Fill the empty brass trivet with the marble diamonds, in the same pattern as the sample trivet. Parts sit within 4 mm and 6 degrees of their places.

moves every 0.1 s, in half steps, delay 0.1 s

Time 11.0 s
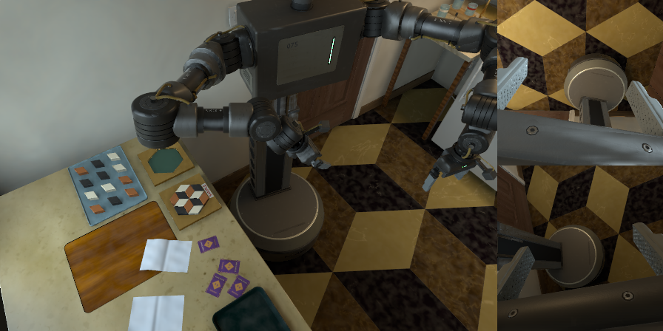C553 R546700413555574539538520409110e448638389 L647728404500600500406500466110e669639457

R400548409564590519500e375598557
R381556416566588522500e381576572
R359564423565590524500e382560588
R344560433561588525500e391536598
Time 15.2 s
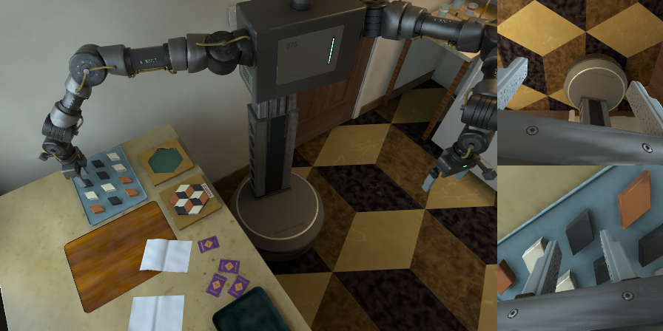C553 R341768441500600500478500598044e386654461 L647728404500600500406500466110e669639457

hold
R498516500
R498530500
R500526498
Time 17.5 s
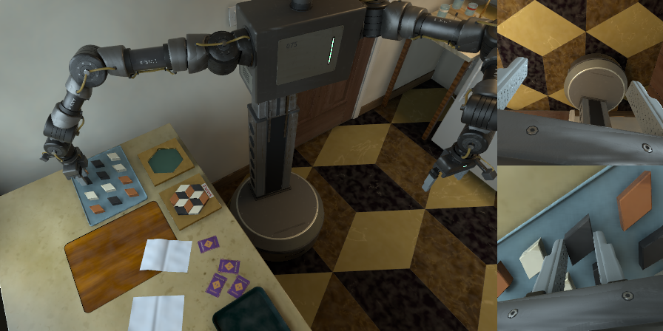C553 R342768441500600500478500598029e386653462 L647728404500600500406500466110e669639457

R576490519500508498500e497468552
R590496521498508500500
R596494524500506500500
R600494524500506498500
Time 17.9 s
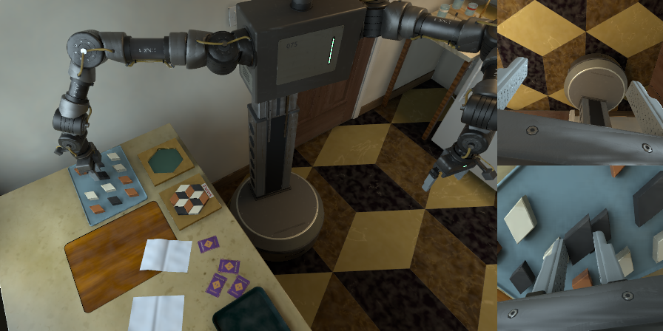C553 R356766444499600500483500599029e385646472 L647728404500600500406500466110e669639457

R602494525500508498500
R600496524500508500500
R600498524500508500500e502490529
R600500524500506498500e501498522
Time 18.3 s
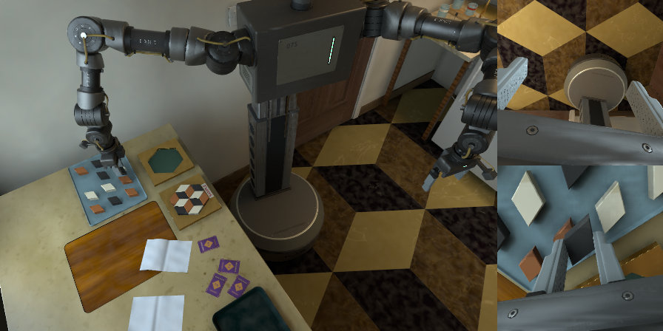C553 R377764449499600500488500599029e386640479 L647728404500600500406500466110e669639457

R600502524500506498500e500502514
R592504523500508498500
R582506520500508498500
R561508515500506498500
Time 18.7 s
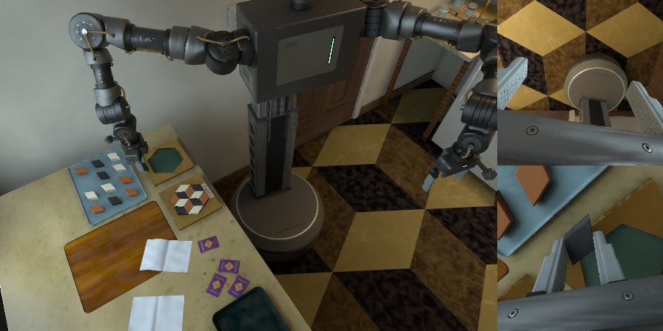C553 R397765453500600500493500600029e386641482 L647728404500600500406500466110e669639457

R541508510500504500500
R520506505
R506502503
hold
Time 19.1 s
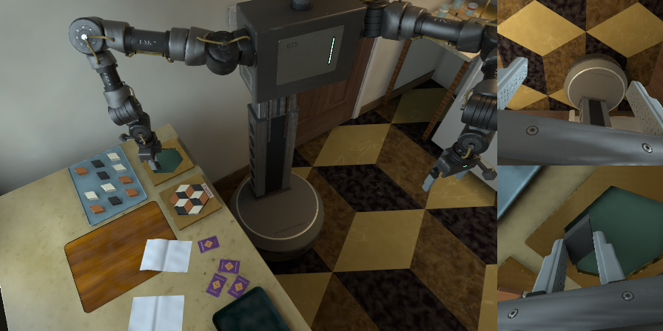C553 R406766456500600500497500600029e386642480 L647728404500600500406500466110e669639457

hold
hold
R500510498
R500520498
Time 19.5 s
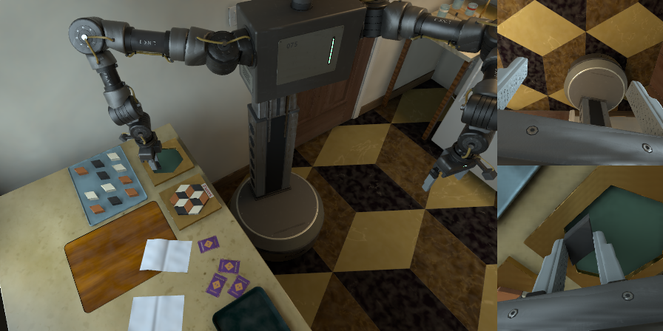C553 R406766456500600500497500600029e386642480 L647728404500600500406500466110e669639457

R500520498
R500516500
R500516498
R500514498
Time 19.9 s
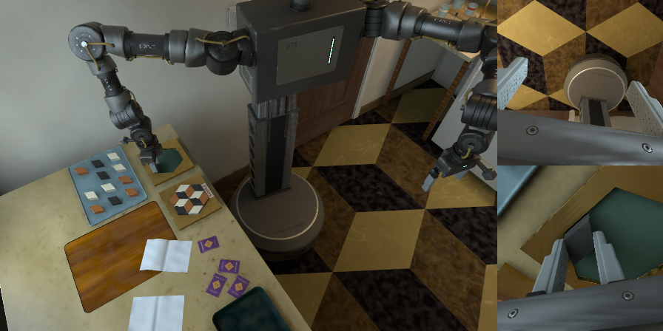C553 R406771455500600500496500600029e385645478 L647728404500600500406500466110e669639457

R498508500
hold
R500500500
hold
hold
R500500500500500500510
R500500500500500500506
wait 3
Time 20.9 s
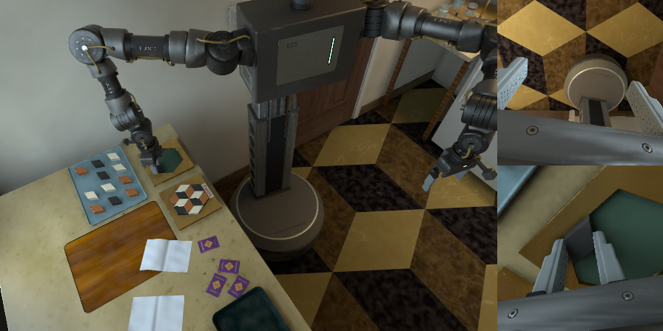C553 R406772455500600500496500600029e385647476 L647728404500600500406500466110e669639457

hold
hold
hold
R502494500500500500505
R500484500e502494516
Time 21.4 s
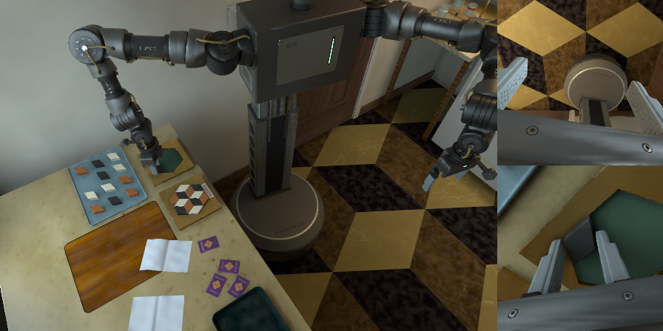C553 R406772455500600500496500600035e385647476 L647728404500600500406500466110e669639457

R490480501500500500509
R474482500500496500500
R449488501500494500500
R423490499500492500500
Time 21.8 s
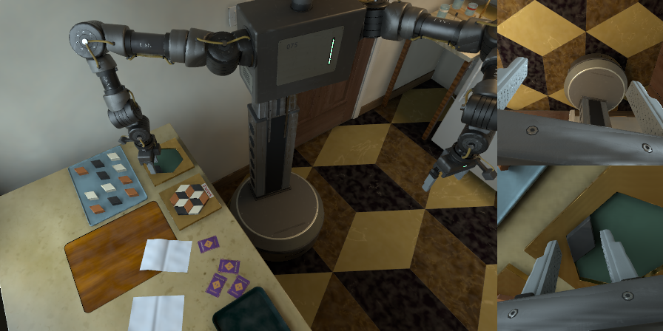C553 R404769455500600500496500600044e385644480 L647728404500600500406500466110e669640457

R404492496500490500500
R391492499500490500500e502488514
R389494498500492500500e499500504
R387494498500492500500e499504496
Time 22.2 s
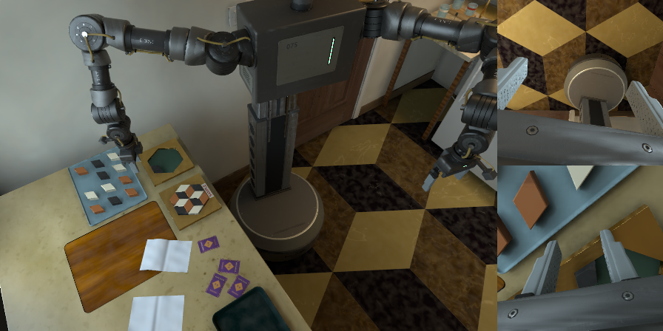C553 R386767455500600500489500599044e386641482 L647728404500600500406500466110e669640457

R385498498500490500500
R387500498500490502500
R387500498500492502500
R387502498500492502500
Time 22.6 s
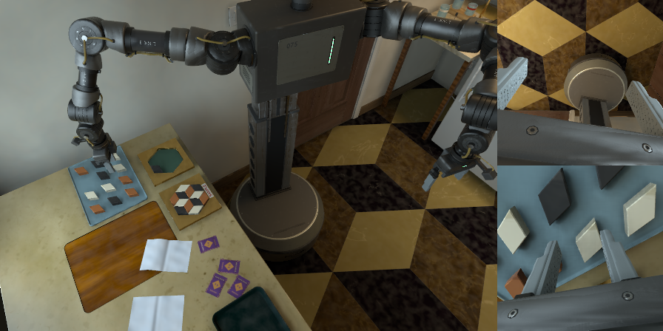C553 R362767455501600500483500599044e385643479 L647728404500600500406500466110e669639457

R393504499500490502500
R399506500500490502500
R421504499500492502500e498554473
R450504497e499546496
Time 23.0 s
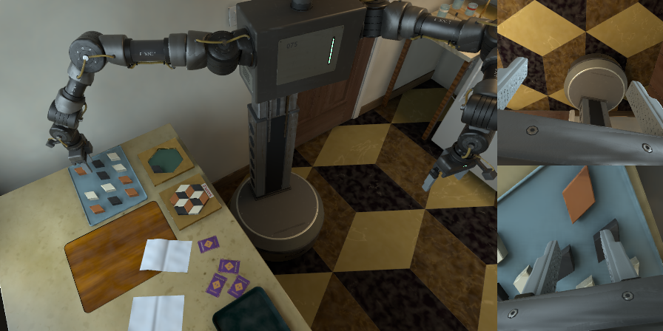C553 R340767455501600500476500597044e385652471 L647728404500600500406500466110e669639457

R464502497499496504500e498548512
R478502501500496502500e501556520
R495502503e498538516
R504504503500500498500
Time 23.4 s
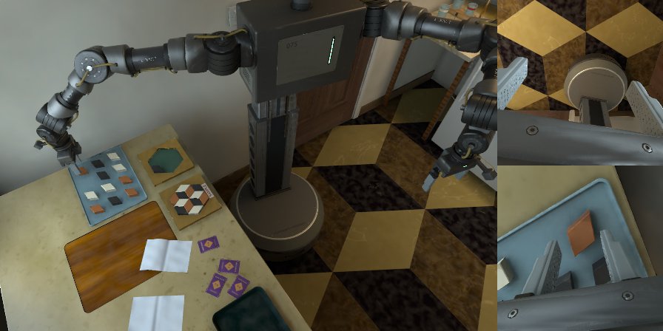C553 R331768455499600500473500596044e385662472 L647728404500600500406500466110e669639457

hold
R500500500
hold
R496504499500500502500e502518502
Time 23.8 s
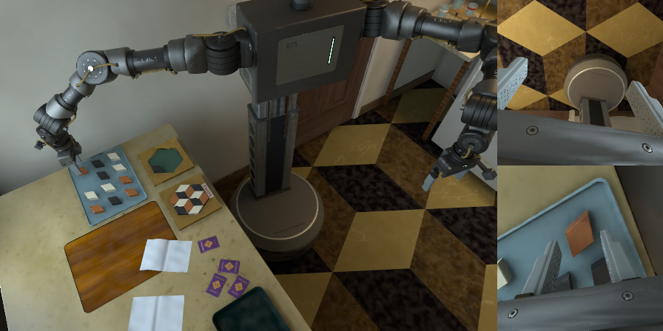C553 R332768455500600500473500596044e385664472 L647728404500600500406500466110e669639457

R494512499e506550501
R498522498e513574492
R504522501e512564486
R508514501500498498500e508542483
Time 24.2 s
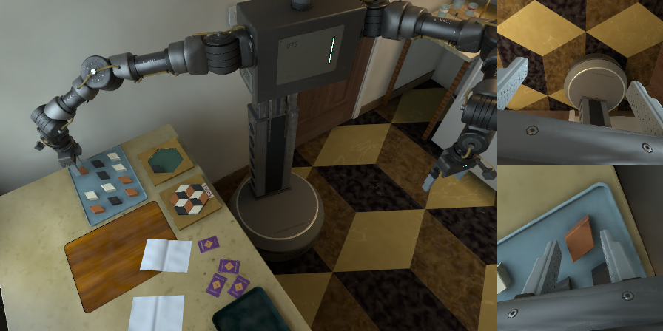C553 R331771455499600500473500596044e386676471 L647728404500600500406500466110e669639457

R506506501e506522487
hold
hold
R500498500500500500474
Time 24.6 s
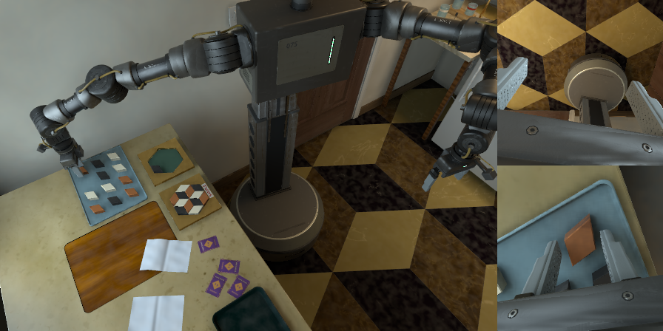C553 R332773455500600500472500596044e387679470 L647728404500600500406500466110e669639457

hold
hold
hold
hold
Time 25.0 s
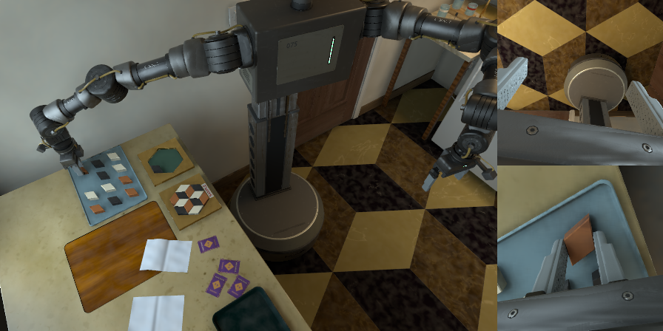C553 R332773455500600500472500596030e387679470 L647728404500600500406500466110e669639457

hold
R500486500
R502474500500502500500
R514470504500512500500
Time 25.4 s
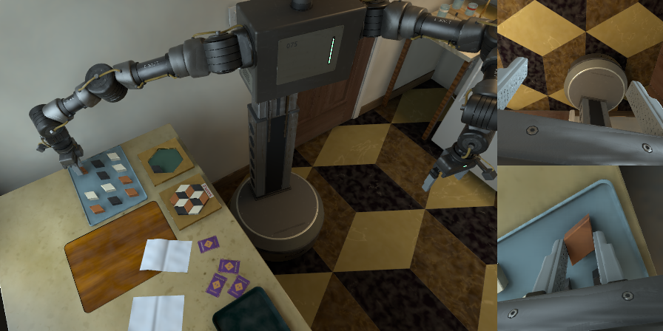C553 R332771455500600500472500596029e387678470 L647728404500600500406500466110e669639457

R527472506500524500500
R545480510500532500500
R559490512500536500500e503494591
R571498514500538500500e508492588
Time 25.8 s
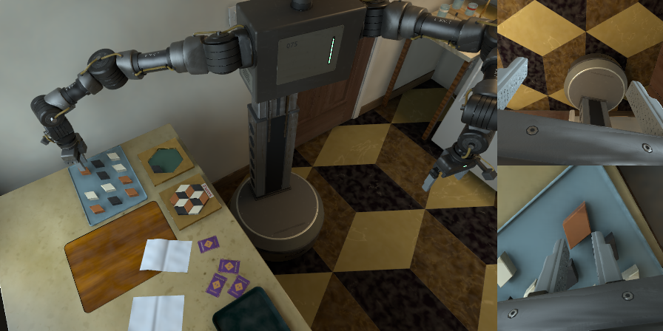C553 R339766456499600500489500599020e386675484 L647728404500600500406500466110e669639457

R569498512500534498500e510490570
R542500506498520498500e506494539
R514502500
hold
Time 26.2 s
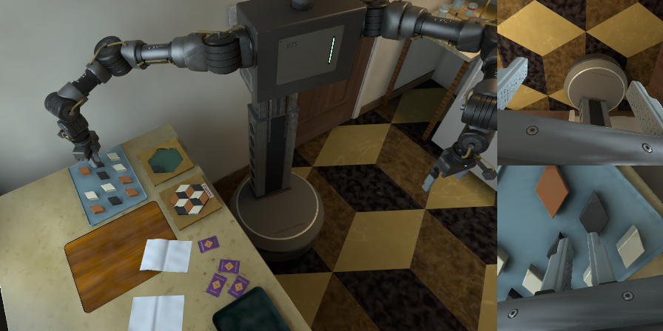C553 R349766458499600500508500600018e388673498 L647728404500600500406500466110e669639457

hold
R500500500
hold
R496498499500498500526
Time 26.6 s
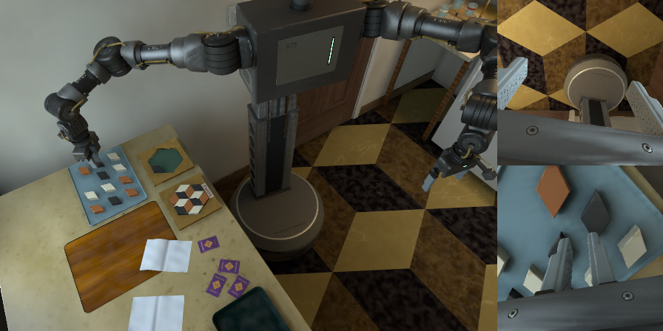C553 R349766458500600500508500600018e388673498 L647728404500600500406500466110e669639457

R473498494500488500500
R447500488500476500500
R435510487500470500500
R435518487500470500500
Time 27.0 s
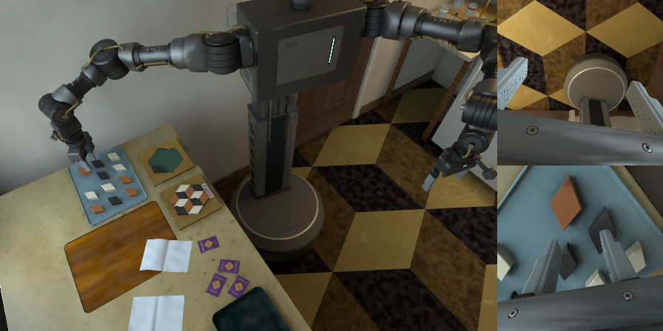C553 R342766457500600500497500600044e387672492 L647728404500600500406500466110e669639457

R457512490500482502500
R482502495
hold
R501498504500500500500
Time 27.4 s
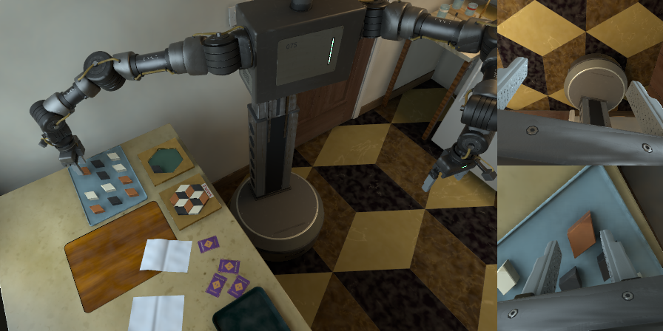C553 R335768455500600500486500599044e386673479 L647728404500600500406500466110e669639457

hold
hold
hold
hold
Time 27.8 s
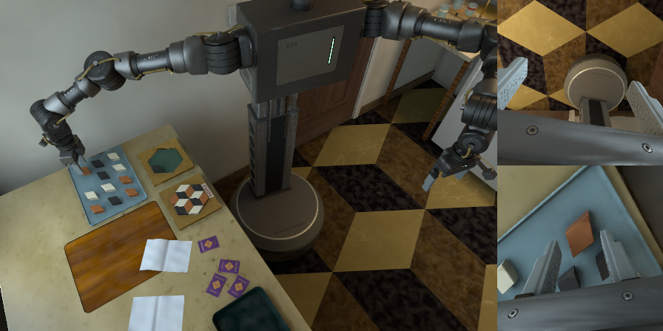C553 R335768455500600500486500599044e386673479 L647728404500600500406500466110e669639457

hold
R501498504
hold
hold
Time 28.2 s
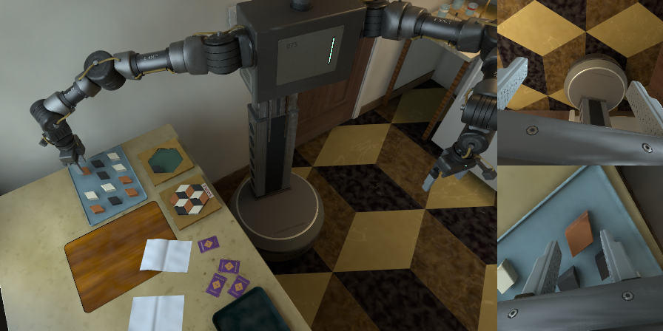C553 R335768456500600500486500599044e386673479 L647728404500600500406500466110e669639457

hold
R502514498
R504524499500498500500
R502522498
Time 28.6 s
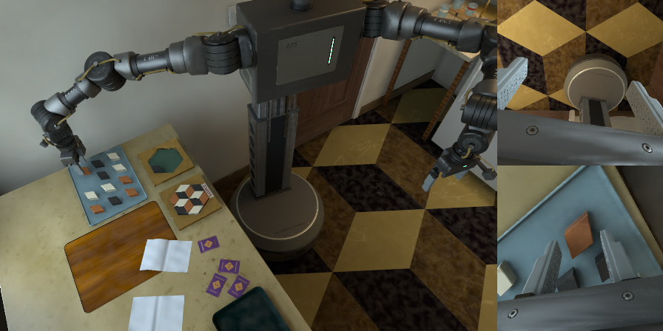C553 R335770456500600500486500599044e386673479 L647728404500600500406500466110e669639457

R500512500
hold
hold
R500500502500500500474
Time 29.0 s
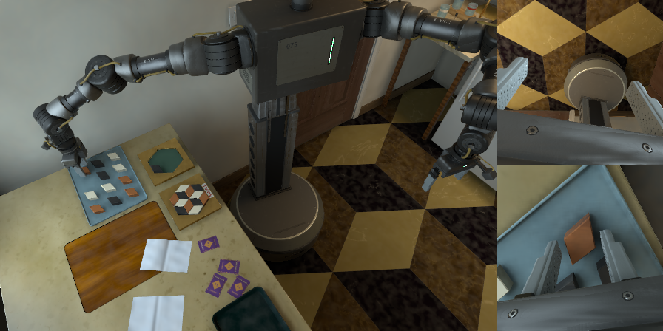C553 R335772455500600500485500599044e386676477 L647728404500600500406500466110e669639457

R500500500
hold
hold
hold
hold
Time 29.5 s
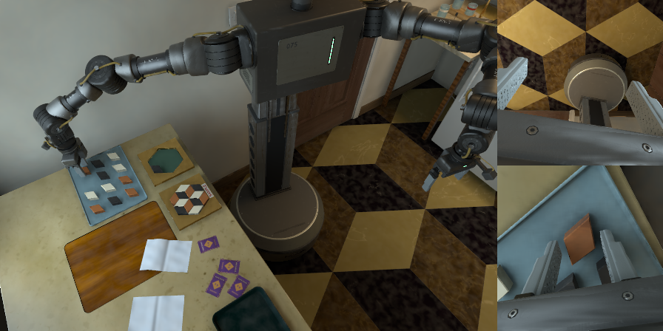C553 R335773455500600500485500599044e386676477 L647728404500600500406500466110e669639457

hold
hold
hold
hold
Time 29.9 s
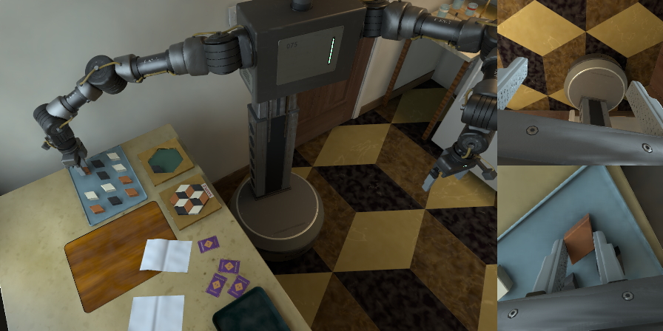C553 R335773455500600500485500599029e386676477 L647728404500600500406500466110e669639457

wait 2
R500486500
R504472501500502500500
R516468504500512500500
R529472508500524500500
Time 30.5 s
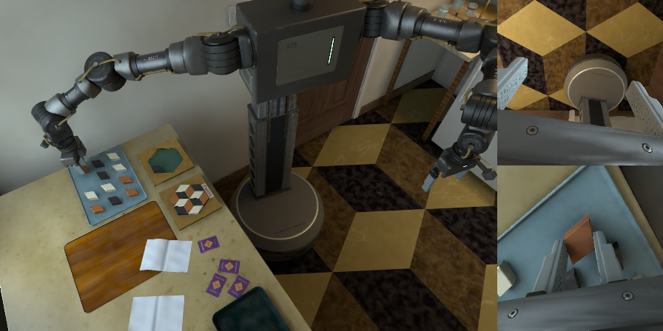C553 R336769455500600500487500599029e386674479 L647728404500600500406500466110e669639457

R549482511500532500500
R565492513500536500500
R575496515500538500500
R581496516500538500500e514492573
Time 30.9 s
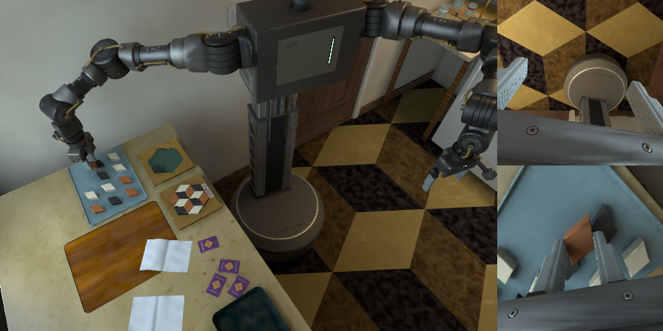C553 R348766458499600500513500599029e388673497 L647728404500600500406500466110e669639457

R585494516500538498500e513478563
R587494516500538498500e512470554
R587494516498540498500e512478546
R586496518500540498500e512476542
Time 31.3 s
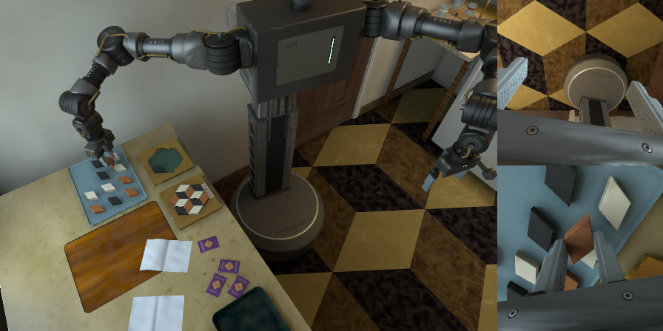C553 R364765460499600500536500593029e390669507 L647728404500600500406500466110e669639457

R587498516500538498500e511484534
R587502516500538498500e512490532
R585502516500538498500e509488523
R583502516500538498500e506484517
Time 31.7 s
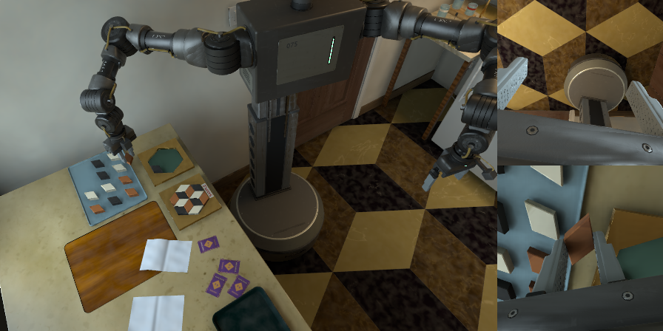C553 R381765463499600500561501579029e393666515 L647728404500600500406500466110e669639457

R577504515500538498500e501476508
R569506514500538498500e500484500
R551508509500534500500e496484497
R535508507500526500500e493480489
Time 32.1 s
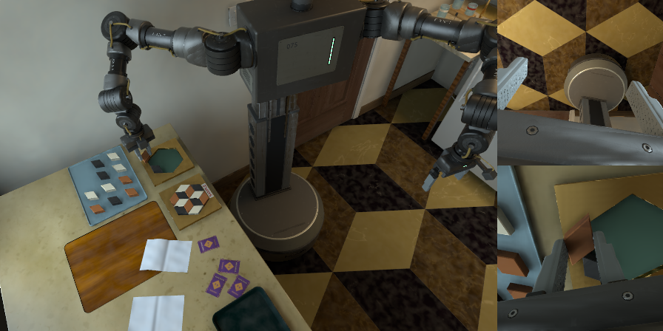C553 R397766466500600500580500560029e393662517 L647728404500600500406500466110e669640457

R518504503500514498500
hold
R500500500
hold
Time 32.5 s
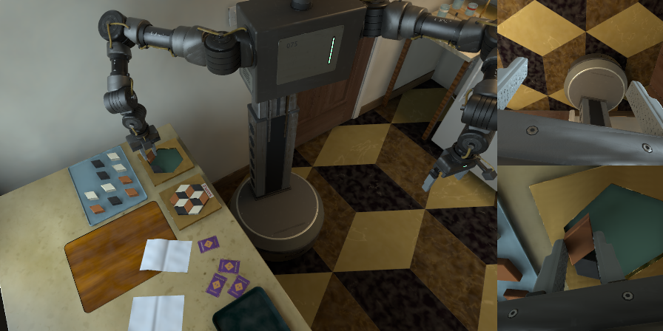C553 R400766467500600500585500553029e392660515 L647728404500600500406500466110e669639457

hold
R500508502
R500518502
R500520500
R498516498
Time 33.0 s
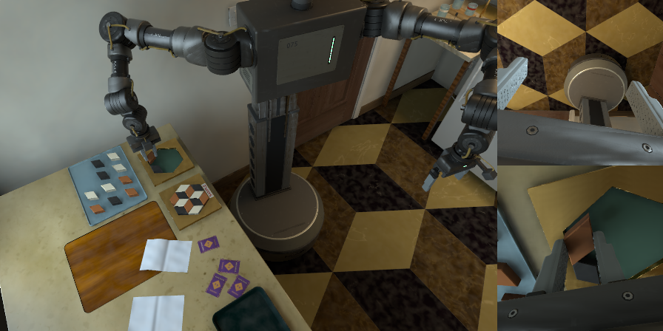C553 R400769467500600500585500553029e392662515 L647728404500600500406500466110e669639457

R498514498
R498514500
hold
R500502500
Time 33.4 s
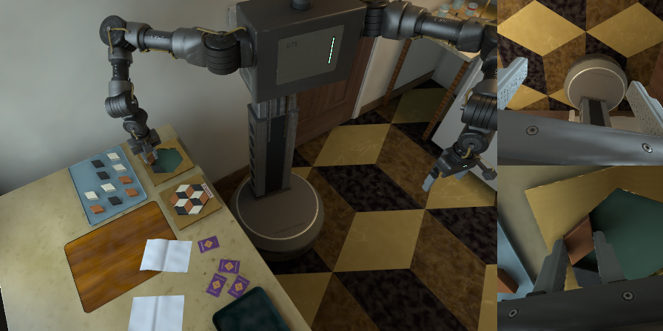C553 R399772467500600500585500553029e392664514 L647728404500600500406500466110e669639457

R500500500
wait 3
R500500500500500500510
R500500500500500500506
hold
hold
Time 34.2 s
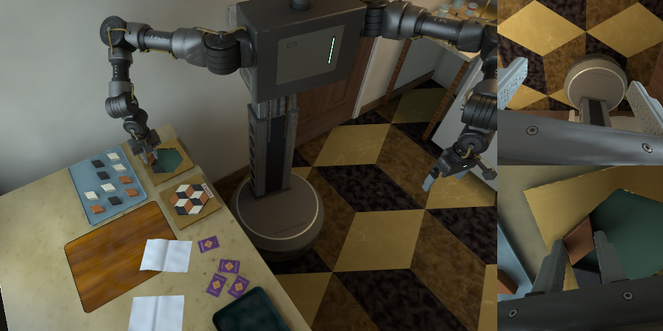C553 R399772467500600500585500553035e392664514 L647728404500600500406500466110e669639457

R500498500500500502505
R500488500
R498480500500500500509
R485480490
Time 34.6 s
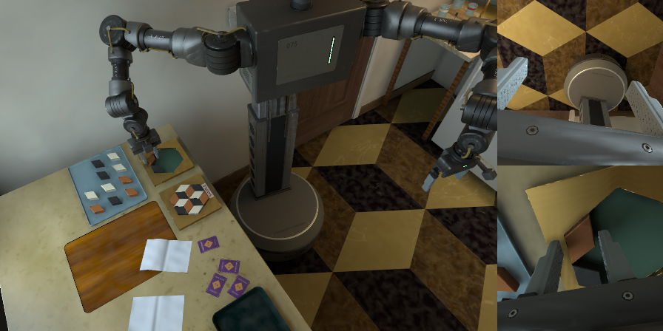C553 R399771467499600500585500553044e392663514 L647728404500600500406500466110e669639457

R469486475500496500500
R450490456500494500500e485494464
R434492442500494500500e483500451
R421492432500494500500e481502437
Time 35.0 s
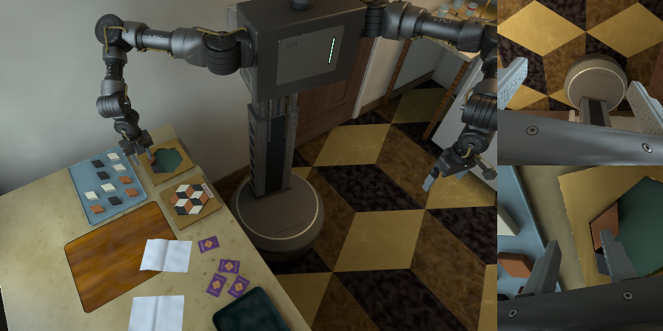C553 R392768460500600500583500556044e390661510 L647728404500600500406500466110e669639457

R413492427500494500500e480500426
R412494425500494500500e481504419
R412496425500492500500
R412500425500492502500
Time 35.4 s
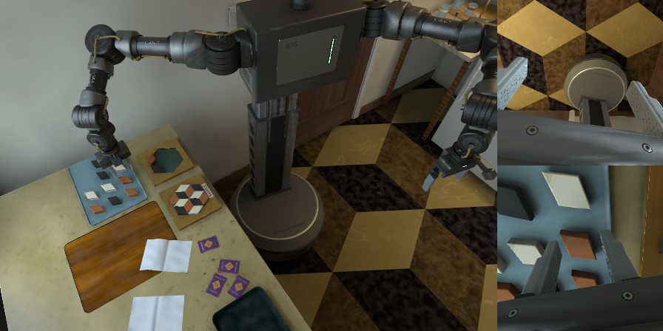C553 R374766446501600500581499559044e386661496 L647728404500600500406500466110e669639457

R413504427500494502500
R421506432500494502500
R430506441500494502500
R446508456500494502500
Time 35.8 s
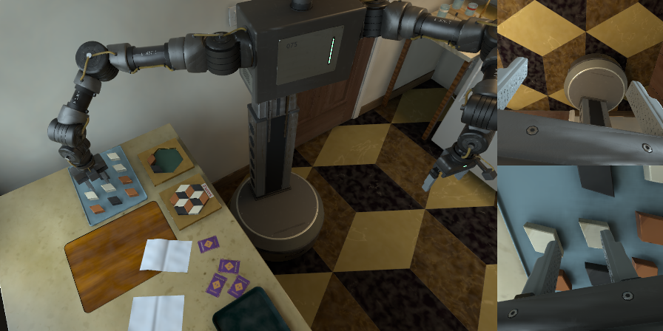C553 R355767430501600501577499563044e385662471 L647728404500600500406500466110e669639457

R464506471
R482504487500498502500
hold
hold
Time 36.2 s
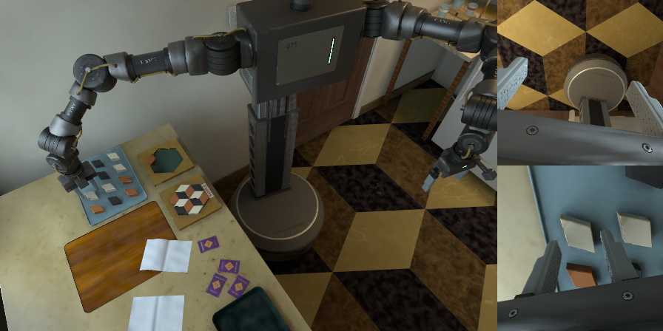C553 R350768426500600500576500565044e385663463 L647728404500600500406500466110e669639457

hold
R500500500
R500506500
R500518500500502500500
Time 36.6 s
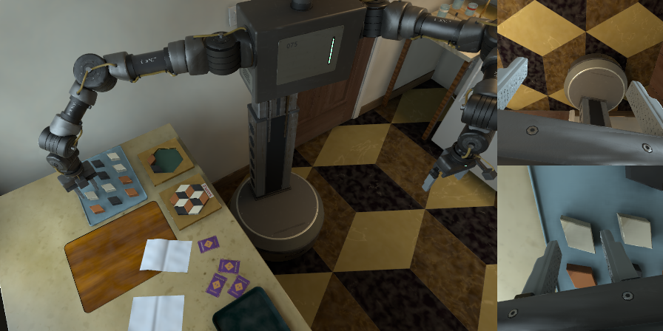C553 R350769426500600500576500565044e385663463 L647728404500600500406500466110e669639457

R498522500
R498514500500502500500
R500506500
hold
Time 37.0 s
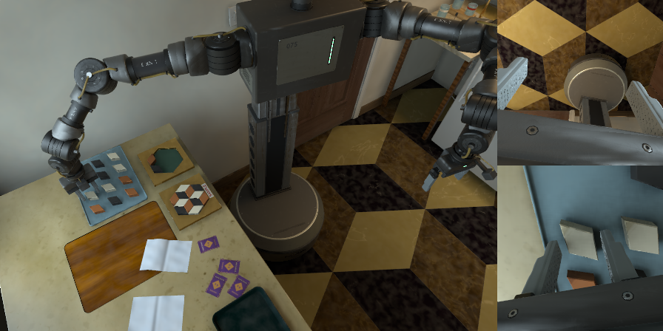C553 R350772426500600500577500564044e386665461 L647728404500600500406500466110e669639457

hold
R500500502500500500474
hold
R500500500
hold
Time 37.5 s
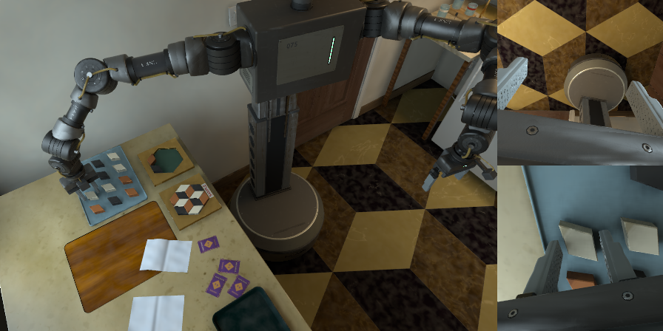C553 R350772426500600500577500564030e386665461 L647728404500600500406500466110e669639457

hold
hold
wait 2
R500486500
R504472503500498500500
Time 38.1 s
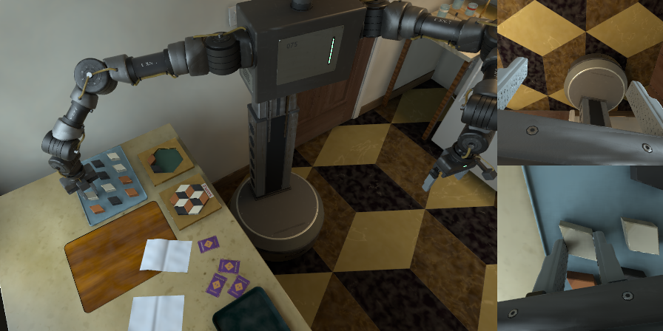C553 R350772426500600500577500564029e386665461 L647728404500600500406500466110e669639457

R515468510500490500500e493492537
R529474520500480500500e493490551
R550484533498472500500
R564492546500468500500
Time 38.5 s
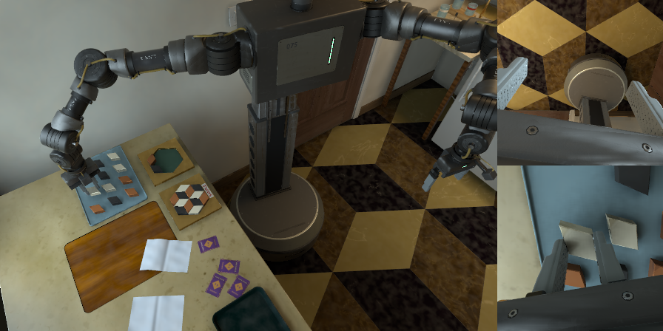C553 R354766429499600500570500571029e385663468 L647728404500600500406500466110e669640457

R577494553500466498500
R583494556500466498500
R587492557500466498500
R587494559500466498500e506486570
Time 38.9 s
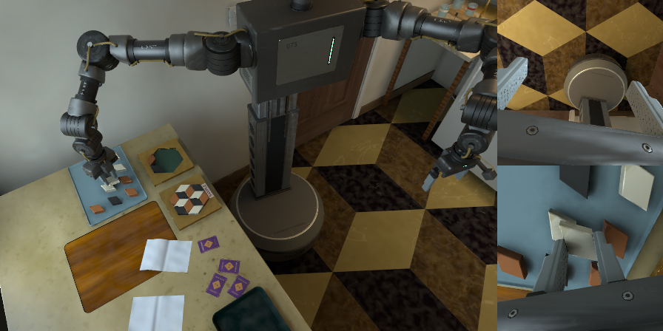C553 R372765441499600500549500587029e385657487 L647728404500600500406500466110e669639457

R587496559500466500500
R587498559500466500500
R587500559500466498500
R585502557500466498500e510494544
